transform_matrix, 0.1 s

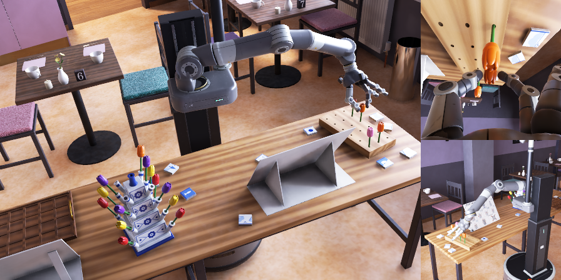R 161 773 134, 50 16 -85, -30 95 0, 32, tips 0 -30 176, 30 124 157, 0 25 178, -30 124 157. Base. Camera 1730 -144 1296, -79 9 -60, 19 98 -10
matrix: -0.811 -0.297 0.503 0.161 -0.251 0.955 0.158 0.773 -0.528 0.002 -0.849 0.134; gripper: 0.032; thumb: 0.000 -0.030 0.176; index: 0.030 0.124 0.157; middle: 0.000 0.025 0.178; ring: -0.030 0.124 0.157
base: 0.000 0.000 0.000

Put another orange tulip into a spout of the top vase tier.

matrix: -0.811 -0.299 0.503 0.160 -0.252 0.954 0.162 0.773 -0.529 0.004 -0.849 0.130; gripper: 0.023; thumb: 0.000 -0.025 0.176; middle: 0.000 0.019 0.178
